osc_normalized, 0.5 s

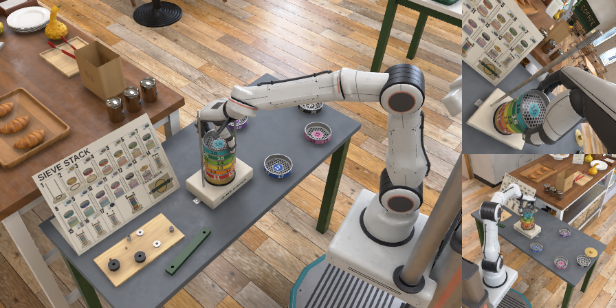R 645 90 221, -3 -17 -99, 98 -20 0, 98, tips 22 7 176, 33 126 178, 9 126 177, -14 60 80, -31 60 72. Base. Camera 7 1006 1303, 38 -59 -72, -84 -54 0

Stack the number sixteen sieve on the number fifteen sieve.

[0.000, 0.002, 0.011, -0.004, -0.002, -0.005, -0.49, 0.002, -0.118, -0.001, 0.001, 0.058, -0.002, 0.000, 0.071, 0.006, 0.000, 0.000, 0.000, 0.000, 0.000, 0.000, 0.000, 0.000, 0.000]
